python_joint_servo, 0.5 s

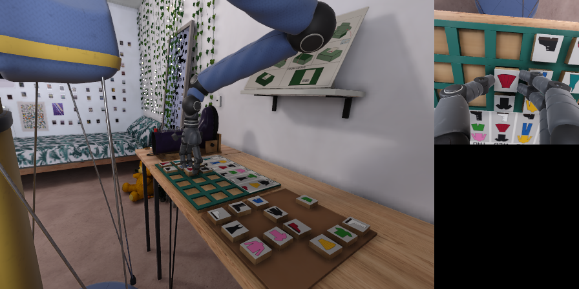R joints 71 25 -114 120 -70 -30 102, 458 -53 784, 0 0 -100, 17 99 0, 44, tips 0 -34 176, 15 32 178, -15 32 178. Torso joints 851. Camera -17 -719 1083, 66 71 -23, 74 -68 4
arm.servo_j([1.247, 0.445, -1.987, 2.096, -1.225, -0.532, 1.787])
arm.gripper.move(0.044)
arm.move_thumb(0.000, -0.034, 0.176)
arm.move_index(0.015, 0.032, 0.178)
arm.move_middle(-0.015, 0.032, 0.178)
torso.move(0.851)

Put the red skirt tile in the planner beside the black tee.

arm.servo_j([1.240, 0.447, -1.989, 2.089, -1.217, -0.537, 1.777])
arm.gripper.move(0.030)
arm.move_thumb(0.000, -0.012, 0.169)
arm.move_index(0.015, 0.016, 0.174)
arm.move_middle(-0.015, 0.015, 0.173)
